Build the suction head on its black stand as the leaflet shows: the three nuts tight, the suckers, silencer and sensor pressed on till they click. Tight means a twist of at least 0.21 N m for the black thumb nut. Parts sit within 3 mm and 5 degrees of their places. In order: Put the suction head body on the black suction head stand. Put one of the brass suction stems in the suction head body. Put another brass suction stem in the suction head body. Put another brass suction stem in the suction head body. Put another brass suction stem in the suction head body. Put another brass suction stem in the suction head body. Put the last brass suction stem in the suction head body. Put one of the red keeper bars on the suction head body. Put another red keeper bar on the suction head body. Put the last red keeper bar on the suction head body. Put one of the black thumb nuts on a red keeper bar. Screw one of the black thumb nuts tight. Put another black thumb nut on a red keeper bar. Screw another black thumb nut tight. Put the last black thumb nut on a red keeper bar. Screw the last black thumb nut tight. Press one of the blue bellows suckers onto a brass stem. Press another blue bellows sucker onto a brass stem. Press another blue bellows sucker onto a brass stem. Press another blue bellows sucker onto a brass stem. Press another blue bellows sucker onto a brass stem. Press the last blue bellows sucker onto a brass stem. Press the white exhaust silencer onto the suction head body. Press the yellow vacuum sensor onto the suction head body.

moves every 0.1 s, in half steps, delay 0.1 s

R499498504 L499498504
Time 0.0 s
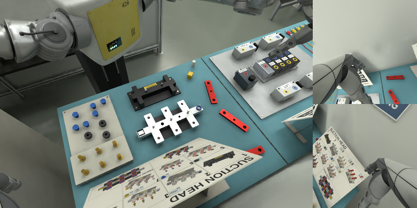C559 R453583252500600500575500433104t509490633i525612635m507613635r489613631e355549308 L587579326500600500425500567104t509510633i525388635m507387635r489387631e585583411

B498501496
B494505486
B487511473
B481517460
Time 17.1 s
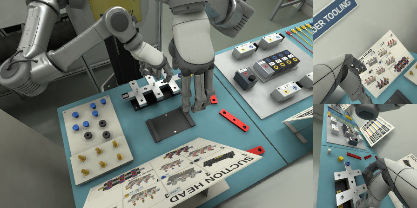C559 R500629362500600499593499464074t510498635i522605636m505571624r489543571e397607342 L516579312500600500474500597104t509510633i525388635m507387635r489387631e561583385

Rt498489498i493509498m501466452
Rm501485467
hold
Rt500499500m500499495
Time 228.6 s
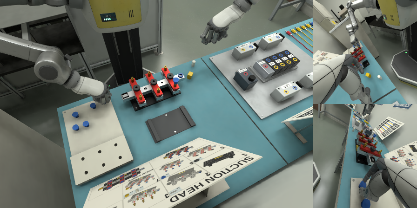C559 R446653348500600499600500491007t516534633i517566635m507548568r489547560e345559363 L560623402500600500590500543028t515480622i516418623m507453580r489457571e605591491

R502458508t501517495
R508438512t501517495e516438516
R526428528t501517495e523438514
R545430549t501517494e531450505
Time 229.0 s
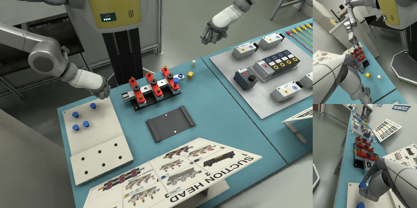C559 R449641351501600499600499491007t516534633i517566635m507548568r489547560e347549366 L560623402500600500590500543028t515480622i516418623m507453580r489457571e605591491

R559446559t501517494e570424501
R564464564t501517494e603400501
R570476568t501517494e606418498
R575480571t501517495e597454488
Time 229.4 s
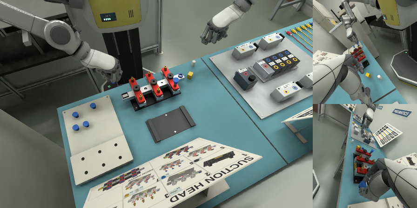C559 R463632364500600499600500491007t516534633i517566635m507548568r489547560e365532366 L560623402500600500590500543028t515480622i516418623m507453580r489457571e605591491

R581480563t501517495e593476481
R588480552t501517495e592488479
R593480542t501517494e596492484
R598478532t501517494e598488492
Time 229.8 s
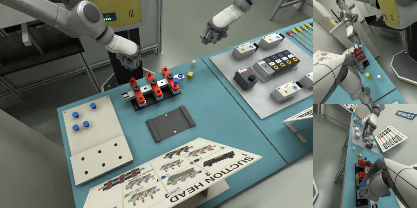C559 R484628376499600499600501491007t516534633i517566635m507548568r489547560e386527363 L560623402500600500590500543028t515480622i516418623m507453580r489457571e605591491

R601478522t501517494e601488500
R602480518t501517494e601488508
R595488514t501517495e591496509
R579496511501500496500t501517495e576506503
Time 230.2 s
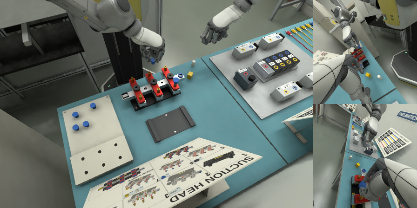C559 R506625379499600499600501492007t516534633i517566635m507548568r489547560e408523366 L560623402500600500590500543028t515480622i516418623m507453580r489457571e605591491

R555504508t501517495e553516494
R526510502t501517494e524524484
R506510500t501517494e507524483
R498504501t501517494e500516487
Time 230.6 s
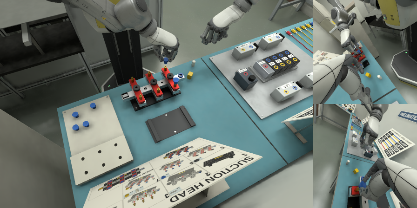C559 R511627380500600500600500492007t516534633i517566635m507548568r489547560e415526365 L560623402500600500590500543028t515480622i516418623m507453580r489457571e605591491

Rt501517494
Rt501517495
Rt501517495
Rt501517495
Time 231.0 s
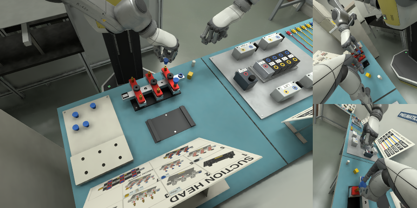C559 R511627380501600500600499492007t516534633i517566635m507548568r489547560e415526364 L560623402500600500590500543028t515480622i516418623m507453580r489457571e605591491

Rt501517494
Rt501518494
Rt501517494
Rt501517494
Rt501517494
Rt501517495
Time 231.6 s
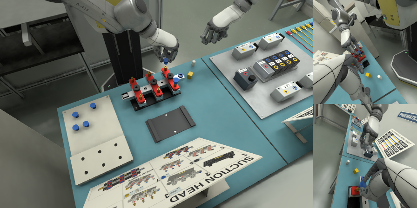C559 R511627380501600500600499492007t516534633i517566635m507548568r489547560e414526364 L560623402500600500590500543028t515480622i516418623m507453580r489457571e605591491

Rt501517495
Rt501517495
R496502501t501517494
R494510500499500496500t501517494
